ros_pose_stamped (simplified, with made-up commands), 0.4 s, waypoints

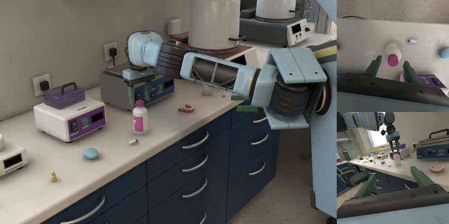R 481 269 971, 3 100 1, 100 -3 0, 95. L 518 633 991, 0 1 -100, -57 82 0, 60. Camera -894 658 1561, 91 -8 -41, -10 -100 -1
right_pose: {position: {x: 0.4808, y: 0.2693, z: 0.9711}, orientation: {x: -0.507, y: -0.489, z: -0.510, w: 0.494}}
right_gripper: {position: 0.0946}
left_pose: {position: {x: 0.5176, y: 0.6333, z: 0.9911}, orientation: {x: -0.297, y: 0.955, z: 0.003, w: 0.001}}
left_gripper: {position: 0.0602}

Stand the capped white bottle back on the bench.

right_pose: {position: {x: 0.4806, y: 0.2692, z: 0.9712}, orientation: {x: -0.504, y: -0.495, z: -0.509, w: 0.492}}
left_pose: {position: {x: 0.5175, y: 0.6332, z: 1.0503}, orientation: {x: -0.292, y: 0.956, z: 0.002, w: 0.000}}
